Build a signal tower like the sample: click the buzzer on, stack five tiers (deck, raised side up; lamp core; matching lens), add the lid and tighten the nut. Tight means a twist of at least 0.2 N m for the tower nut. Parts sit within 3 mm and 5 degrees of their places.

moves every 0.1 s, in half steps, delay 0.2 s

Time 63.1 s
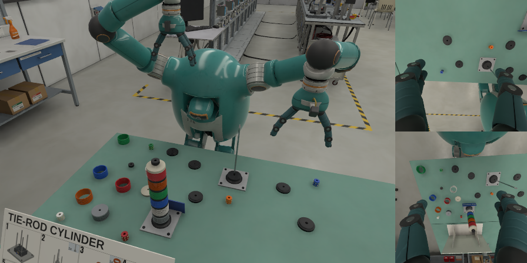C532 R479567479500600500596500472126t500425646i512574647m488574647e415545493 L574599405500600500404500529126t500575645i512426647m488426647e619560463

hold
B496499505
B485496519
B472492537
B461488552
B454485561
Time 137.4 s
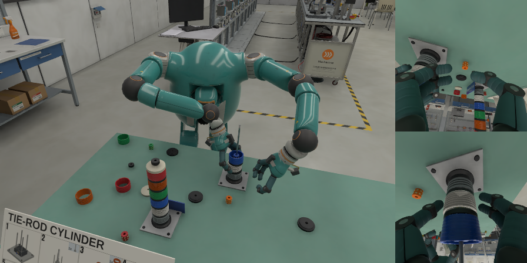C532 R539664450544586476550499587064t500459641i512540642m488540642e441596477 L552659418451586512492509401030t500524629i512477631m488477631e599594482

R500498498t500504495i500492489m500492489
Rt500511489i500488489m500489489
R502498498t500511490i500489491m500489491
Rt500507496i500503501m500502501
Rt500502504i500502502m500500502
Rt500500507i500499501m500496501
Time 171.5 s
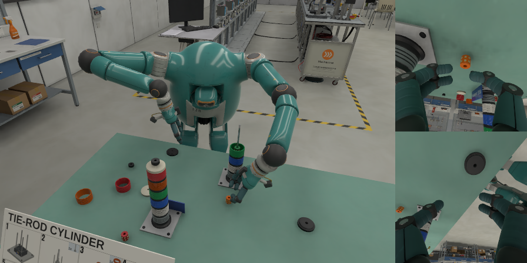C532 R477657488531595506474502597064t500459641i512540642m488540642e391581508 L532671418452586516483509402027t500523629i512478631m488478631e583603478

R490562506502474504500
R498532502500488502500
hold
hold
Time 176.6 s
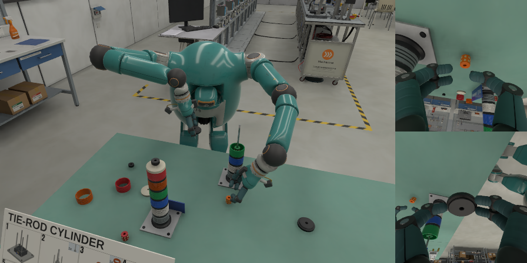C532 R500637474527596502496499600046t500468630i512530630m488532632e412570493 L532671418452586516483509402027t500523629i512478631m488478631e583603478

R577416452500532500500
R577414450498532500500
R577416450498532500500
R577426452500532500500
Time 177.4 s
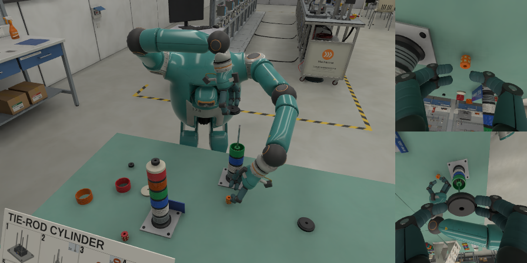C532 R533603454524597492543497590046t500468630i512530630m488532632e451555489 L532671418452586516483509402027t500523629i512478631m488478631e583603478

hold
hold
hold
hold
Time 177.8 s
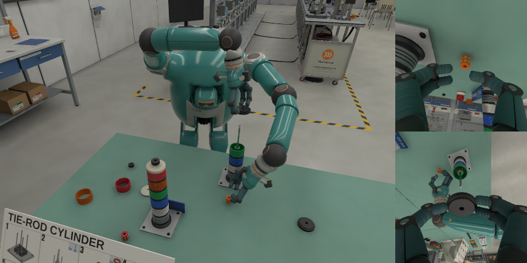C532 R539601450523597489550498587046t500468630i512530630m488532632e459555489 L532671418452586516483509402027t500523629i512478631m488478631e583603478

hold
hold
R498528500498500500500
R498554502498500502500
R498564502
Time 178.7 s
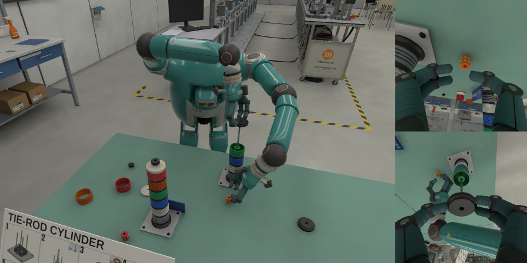C532 R539616450522597487550500587046t500468630i512530630m488532632e456560486 L532671418452586516483509402027t500523629i512478631m488478631e583603478

R500578500e500524488
R500584500i500494498 L500500500
R500576500
R500560500
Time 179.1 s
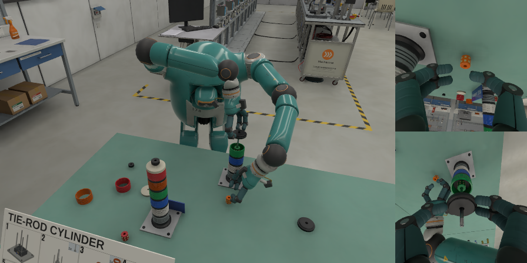C532 R539629450522597487550500587046t500468630i512530630m488532632e456563484 L532671418452586516483509402027t500523629i512478631m488478631e583603478

R500538500
R500518500
hold
hold
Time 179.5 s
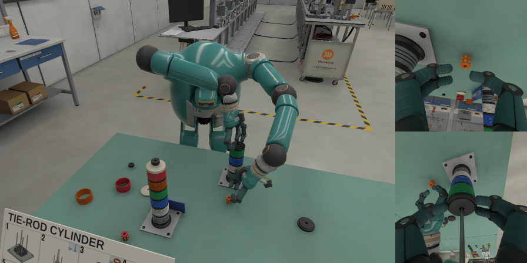C532 R539640450522597487550500587046t500468630i512530630m488532631e456569482 L532671418452586516483509402027t500523629i512478631m488478631e583603478

L492506498
L484512496
L484516496
L490518496
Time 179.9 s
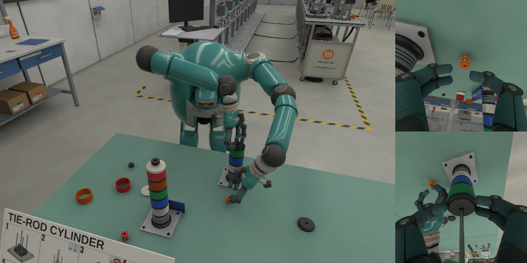C532 R539640450522597487550500587046t500468630i512530630m488532631e456569482 L530672418452586516483509402027t500523629i512478631m488478631e583603478

L494526498
L498534498
L500530500
L500520500
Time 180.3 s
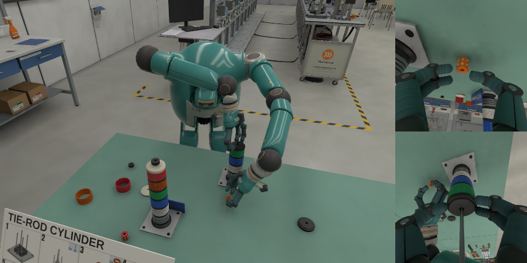C532 R539640450522597487550500587046t500468630i512530630m488532631e456569482 L528677418452586516483509402027t500523629i512478631m488478631e578607477

hold
L500504500
hold
hold
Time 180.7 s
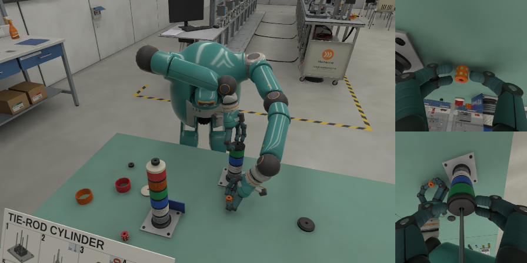C532 R539640450522597487550500587046t500468630i512530630m488532631e456569482 L528681418452586516483509402027t500523629i512478631m488478631e577610478

Rt500504499i500497499m500497500 Lt500496500i500505500m500505500
Rt500501500i500499500m500499500 L500502498
R500500500t500498502i500502500m500502502 Li500505500m500505500
R498498500t500498503i500503502m500503504 L500502500t500497500i500505500m500505500
R488486506t500496506i500505504m500505506 Lt500497500i500505500m500505500
R470474517t500496506i500507508m500504506 Lt500502500i500505500m500501500
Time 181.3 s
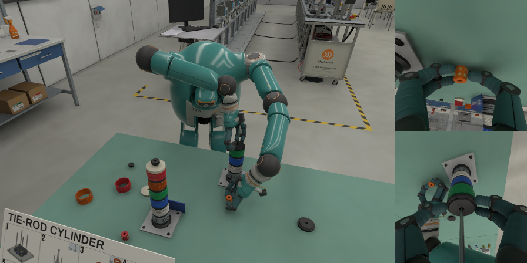C532 R539640450522597487550500587048t500467631i512530630m488533633e456569482 L528681418452586516483509402019t500519630i512483631m488483631e576611478

R435474527t500496504 Lt500501499i500501499m500501499
R403484530m500501501 Lt500498498i500502498m500502498
R380502509500500498500 Lt500494497i500503498m500504498
R372518483500498496500 Lt500493497m500505498
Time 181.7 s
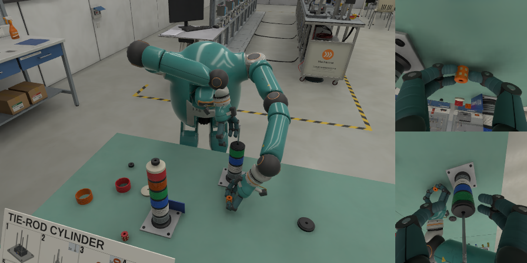C532 R529635454522597487550500587059t500462638i512538638m488538639e448565484 L529681418452586516483509402017t500520629i512486631m488485631e576610478

R369528469500498496500e385524528 L500498500t500495498m500504498
R371528465500500496500e397520536 L500494500t500496499m500503499
R371528463498500496500 L500478500500498500500
R371530463498500496500 L500458500500494500500
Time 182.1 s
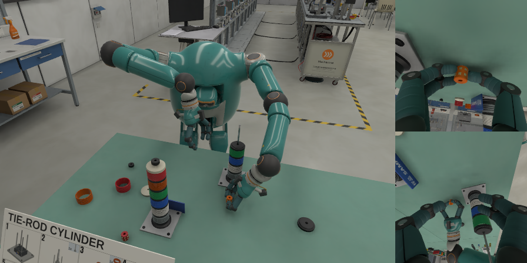C532 R501639450525596486549500587060t500461638i512538638m488538639e423567489 L528681418452586516483509402015t500518629i512486630m488486630e576610478

R371530463498500496500 L500426502500486498500
R371528463498500496500 L500400502500480498500
R371526465498500496500 L502382502500474498500e546406511
R371528463 L500376504502472496500i500504498
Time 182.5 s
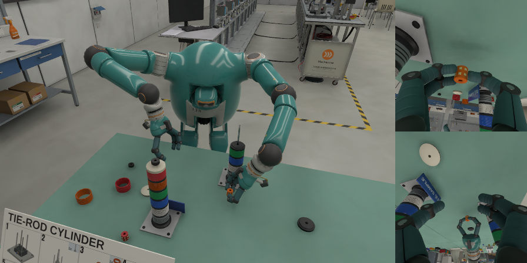C532 R470645441530594484549499587060t500461638i512538638m488538639e399575501 L528666418452587511493509401015t500518629i512485631m488486630e586598478

R373528463498500496500 L500374508502470496500
R371530465498500496500 L502378512502470496500
R373528465498500496500e476522519 L506378522502470498500
R373526463498500496500e486522506 L509380534502472498500
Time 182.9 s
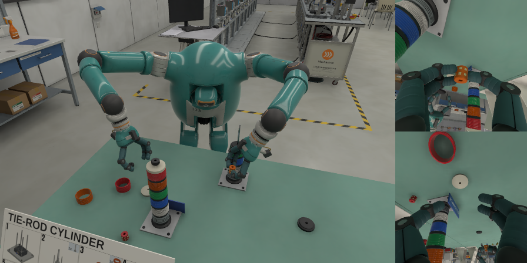C532 R446651433533593483549499587060t500461638i512538638m488538639e392580507 L529642419452588502512509401015t500518629i512485631m488486630e592582482

R371526463498500496500e494528500 L515392554500472498500
R373530465498500496500e500540492 L522412574502472496500
R381528465496500496500e510540480 L524428588502474496500
R393536470496500498500 L524456594502476498500t500495497i500505497m500504498
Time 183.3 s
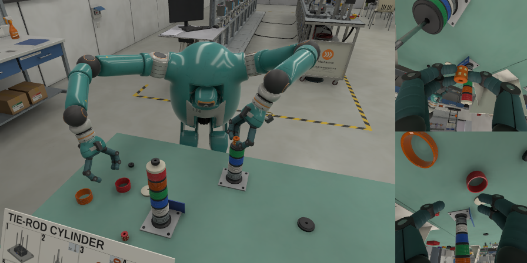C532 R418657425536592482549498587060t500461638i512538638m488538639e389586509 L531618428455589492534509406015t500518629i512485631m488486630e601565491

R426544480498500498500 L520482578502480498500t500494497i500506497m500505498e547468559
R462540487 L515490556502486498500e529476543
R484528492 L509500530t500495498
R494512498 Lt500496499i500505498m500503499
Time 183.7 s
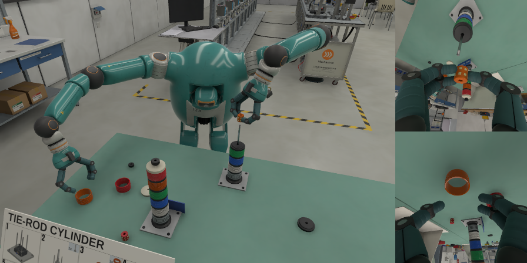C532 R398666419539590480549498587060t500461638i512538638m488538639e393597502 L536609446459590485550508414015t500518629i512485630m488486630e614553508

hold
R500500500 L498500500
hold
hold
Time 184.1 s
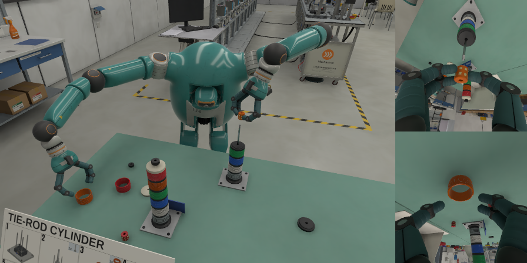C532 R398667419539590480549498587060t500461638i512538638m488538639e393598501 L537609448459590485550509414015t500518630i512486631m488486630e615553508

hold
L498520498
L494538496
L496542498
L498536498
